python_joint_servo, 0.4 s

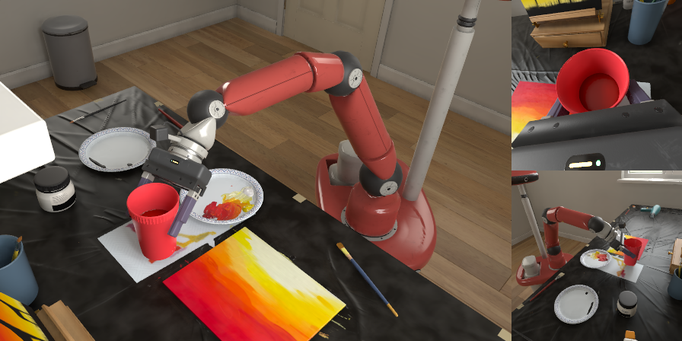R joints 79 23 29 72 20 39 141, 487 -533 845, 72 -38 -58, -46 -89 0, 80. Torso joints 182. Camera 1085 -373 1445, -78 2 -63, -1 100 4
arm.servo_j([1.373, 0.403, 0.503, 1.258, 0.355, 0.685, 2.454])
arm.gripper.move(0.080)
torso.move(0.182)

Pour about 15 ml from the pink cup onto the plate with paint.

arm.servo_j([1.327, 0.176, 0.395, 1.487, 0.332, 0.561, 2.722])
arm.gripper.move(0.077)
